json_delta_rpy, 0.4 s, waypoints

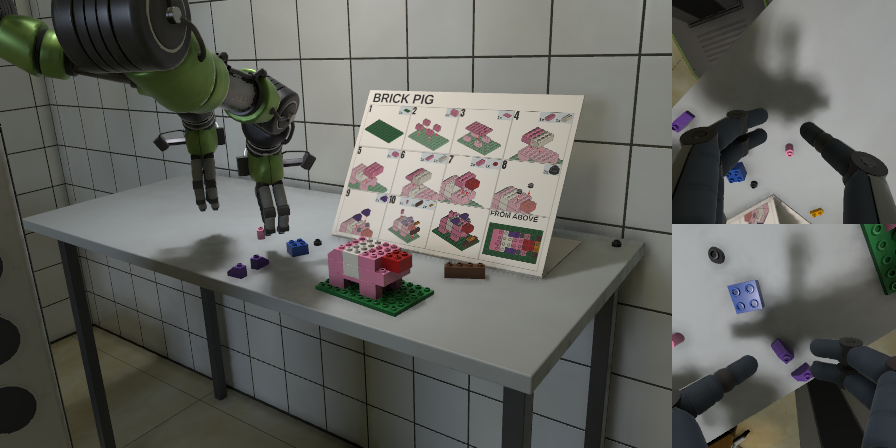R 311 64 805, 0 0 -100, -19 -98 0, 45, tips 0 -32 129, 12 30 130, -12 30 130. L 255 226 835, 0 0 -100, 37 93 0, 32, tips 0 25 146, 12 -24 147, -12 -24 147. Base. Camera -56 -883 1138, 44 84 -31, 88 -48 -6

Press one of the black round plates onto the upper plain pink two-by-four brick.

{"right": {"position": {"x": 1.0, "y": -2.2, "z": -0.1}, "rotation": {"roll": 0.2, "pitch": 0.1, "yaw": 0.0}, "thumb": {"thumb_x": 0.0, "thumb_y": -0.1, "thumb_z": 0.0}, "index": {"index_x": 0.0, "index_y": 0.1, "index_z": -0.1}, "middle": {"middle_x": 0.0, "middle_y": 0.1, "middle_z": -0.1}}, "left": {"position": {"x": 1.0, "y": -2.4, "z": 0.4}, "rotation": {"roll": 0.2, "pitch": 0.1, "yaw": 0.0}, "thumb": {"thumb_x": 0.0, "thumb_y": 0.3, "thumb_z": 0.1}, "index": {"index_x": 0.0, "index_y": -0.2, "index_z": 0.7}, "middle": {"middle_x": 0.0, "middle_y": 0.3, "middle_z": 0.1}}, "base": {"forward": 41.8, "left": -47.3, "turn_left": 9.5}}
